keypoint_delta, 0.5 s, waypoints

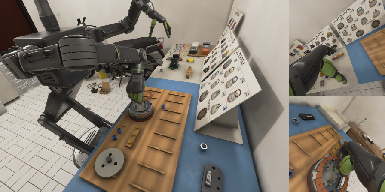R -42 393 467, 0 99 -14, -14 -13 -98, 1, tips 17 35 106, 19 56 108, 6 45 62, -11 42 56, -22 42 51. L 80 188 864, 0 100 0, -97 0 24, 96, tips 15 12 123, 21 -106 124, 4 -106 125, -13 -107 122, -28 -104 102. Base. Camera 505, -4 60 80, 100 7 0

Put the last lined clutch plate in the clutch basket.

R483516490495499494492500504t503517489i503482488m500499501r500500500l500500500 L500500500500500500500500500 B500500500
